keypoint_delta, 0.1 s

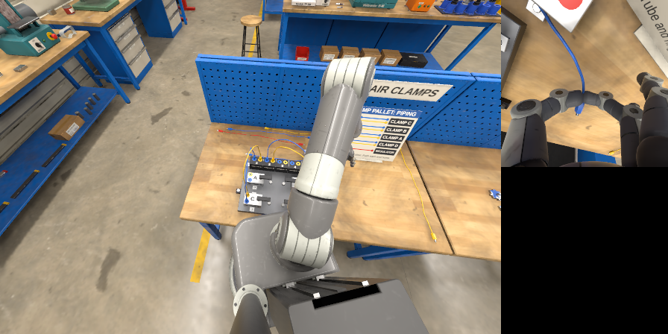R 469 832 497, 15 98 -15, 87 -5 49, 0, tips 0 -13 158, 30 94 177, 0 6 161, -30 94 177. Base. Camera 890, 0 85 52, 100 0 0

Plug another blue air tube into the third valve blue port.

R493475506494500498502500502t500513492i500500500m500478485r500500500 B500500500
